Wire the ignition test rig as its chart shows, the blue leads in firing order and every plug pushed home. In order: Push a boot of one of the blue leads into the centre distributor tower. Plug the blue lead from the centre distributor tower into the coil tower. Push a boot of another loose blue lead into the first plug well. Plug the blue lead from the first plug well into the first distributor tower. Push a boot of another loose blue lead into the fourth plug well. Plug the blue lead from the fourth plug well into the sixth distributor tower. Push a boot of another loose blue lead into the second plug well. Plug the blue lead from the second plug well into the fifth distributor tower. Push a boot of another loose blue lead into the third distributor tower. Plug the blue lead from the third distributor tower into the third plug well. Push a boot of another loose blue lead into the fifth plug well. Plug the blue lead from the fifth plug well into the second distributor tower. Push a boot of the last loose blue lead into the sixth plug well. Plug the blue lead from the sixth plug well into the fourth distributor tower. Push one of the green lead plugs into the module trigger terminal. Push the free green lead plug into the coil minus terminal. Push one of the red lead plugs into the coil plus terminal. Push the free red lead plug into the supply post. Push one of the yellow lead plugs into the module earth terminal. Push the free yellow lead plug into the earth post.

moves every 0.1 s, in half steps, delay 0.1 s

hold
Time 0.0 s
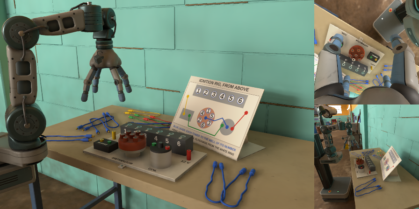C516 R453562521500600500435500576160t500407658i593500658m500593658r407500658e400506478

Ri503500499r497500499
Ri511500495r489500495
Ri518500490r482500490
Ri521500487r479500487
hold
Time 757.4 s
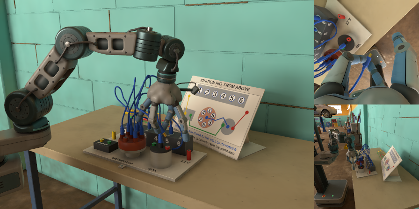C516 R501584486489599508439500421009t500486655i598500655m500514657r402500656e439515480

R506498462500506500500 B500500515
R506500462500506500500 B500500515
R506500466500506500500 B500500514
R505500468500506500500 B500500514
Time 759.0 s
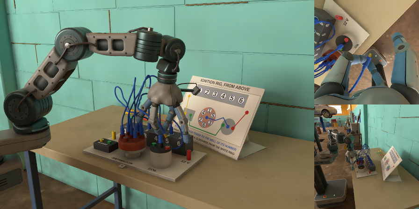C516 R502584483489599508438500421009t500486655i598500655m500514657r402500656e440515478

R501500488500502500500 B500500503
R501500490 B500500502
R501500492500502500500 B500500502
R501500490
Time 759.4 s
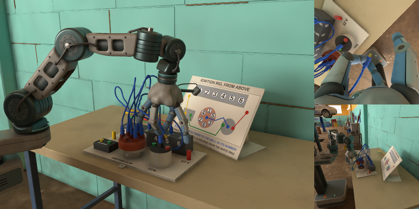C516 R502584482489599508438500422009t500486655i598500655m500514657r402500656e440515478

R503500470500506500500 B501500500
R502500466
R498500478 B503500499
R495498491 B504500499
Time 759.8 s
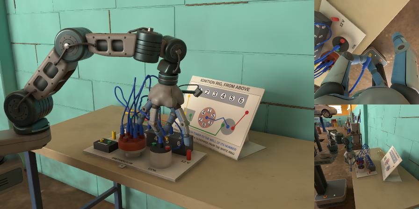C516 R502584477489599509435500424009t500486655i598500655m500514657r402500656e441515476

R494500495500500500500 B505500500
R491500491 B506500500
R489500489 B507500500
R489498489e496506500 B508500500
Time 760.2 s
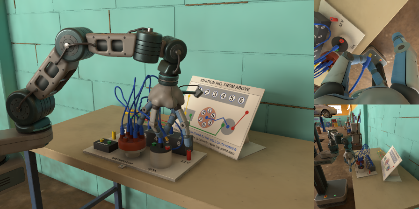C516 R502584477490599509435500424009t500486655i598500655m500514657r402500656e441515478

R490498485 B509500500
R488500483 B510500500
R484502484 B511500500
R484500482 B512500500
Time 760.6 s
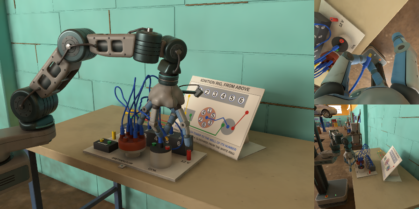C516 R502584478490599509435500424009t500486655i598500655m500514657r402500656e442516482

R482500480 B513500500
R482500478 B514500500
R480500478 B514500500
R480500476 B514500500
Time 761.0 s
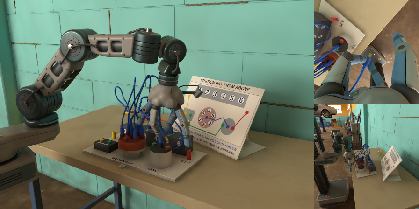C516 R502584478490599509435500424009t500486655i598500655m500514657r402500656e442517486

R481500474 B515500499
R481500474 B516500499
R478500476 B516500500
R476498475 B516500500
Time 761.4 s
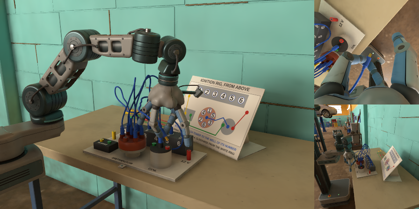C516 R503584477490599509435500424009t500486655i598500655m500514657r402500656e444517490

R477498473 B517500500
R479500474 B517500500
R479500474 B517500500
R477498471 B517500500
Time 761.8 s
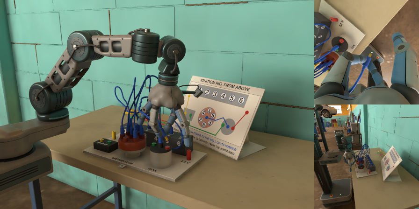C516 R502584478490599509435500424009t500486655i598500655m500514657r402500656e445518495

R477500473 B517500500
R479502474 B516500500
R479500474 B516500500
R479498474 B516500500
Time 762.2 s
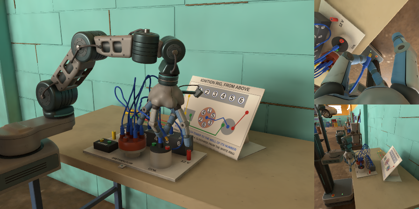C516 R502584477490599509435500424009t500486655i598500655m500514657r402500656e447519499

R480500476 B515500500
R480500478 B514500500
R480500478 B514500500
R482500478 B514500500
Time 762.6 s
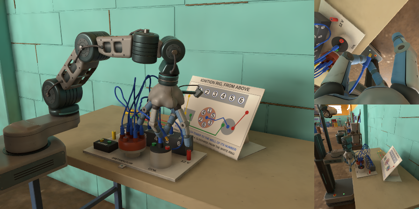C516 R502584477490599509435500424009t500486655i598500655m500514657r402500656e449519502

R484500480e498500484 B513500500
R484498480 B512500500
R484500480 B511500500
R486500484 B510500500
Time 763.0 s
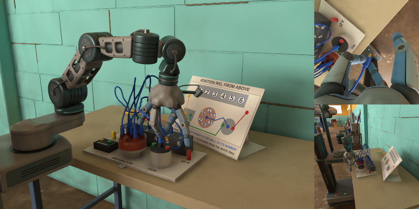C516 R502584477490599509435500424009t500486655i598500655m500514657r402500656e451520503

R489500487 B509500500
R489500487 B508500499
R491500489 B507500499
R491500491 B506500500
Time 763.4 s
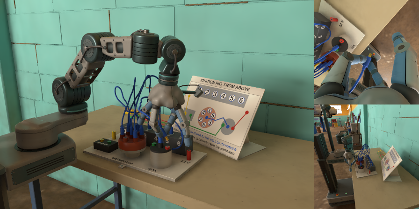C516 R502584477490599509435500424009t500486655i598500655m500514657r402500656e452520505

R493500491 B505500500
R495500493 B504500500
hold
R498500498
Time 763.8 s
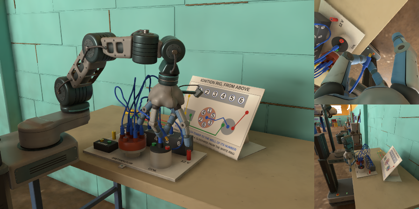C516 R502584477489599509435500424009t500486655i598500655m500514657r402500656e453520506

hold
hold
hold
hold
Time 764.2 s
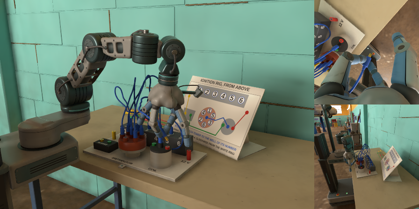C516 R502584477489599509435500424009t500486655i598500655m500514657r402500656e453520506

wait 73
R486500497506518501500
R472500495514538501500
R457498491522558504500
R445498490527574509500
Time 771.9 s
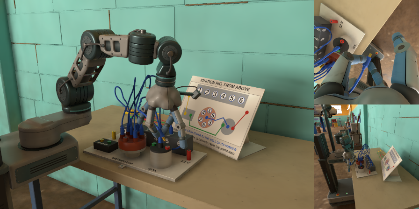C516 R498584477491598517422504437009t500486655i598500655m500514657r402500656e450512504

R434502495533580513500
R429504507535578516500
R431506527531564511500
R435506543523550506500
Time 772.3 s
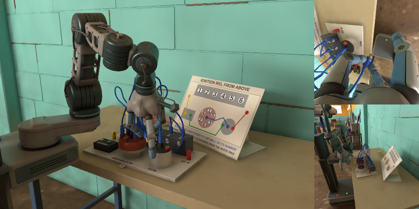C516 R485584478499591541401503490009t500486655i598500655m500514657r402500656e443503496

R438508554518538502500
R442510556516532500500
R448510557516526500500
R452510559514524499500
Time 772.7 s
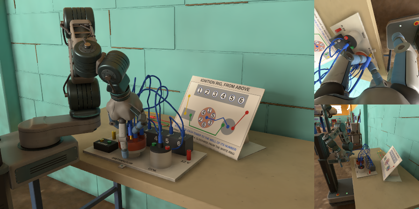C516 R473586489512585551402502519009t500486655i598500655m500514657r402500656e435499506

R459512562512520501500
R467512563510516501500
R477514562506512501500
R483514563504510500500
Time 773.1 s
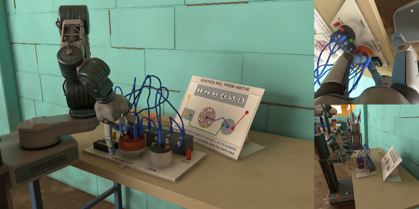C516 R465589502520581556406501533009t500486655i598500655m500514657r402500656e430498517

R487514563504508500500
R490516561502508500500
R494516558502506500500
R498516554502504500500e477500532
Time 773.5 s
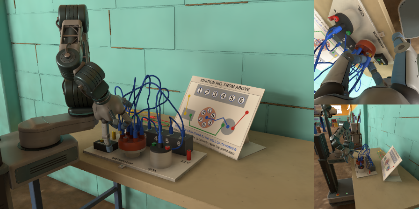C516 R463592516524579556408500540009t500486655i598500655m500514657r402500656e427497527

R505516545e474502517
R508514537500502500500e479502510
R513512530e485502506
R512512523
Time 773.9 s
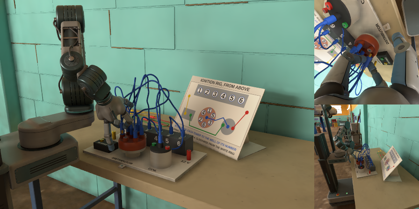C516 R464595525525579556409500541009t500486655i598500655m500514657r402500656e422497530

R506506515
hold
hold
R500500500
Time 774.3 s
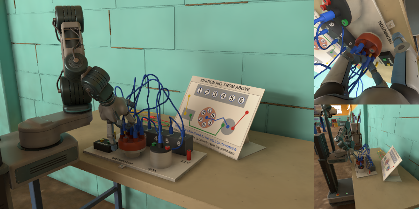C516 R466597528525579556409500541009t500486655i598500655m500514657r402500656e422497530

hold
hold
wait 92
R502510502
R504520502
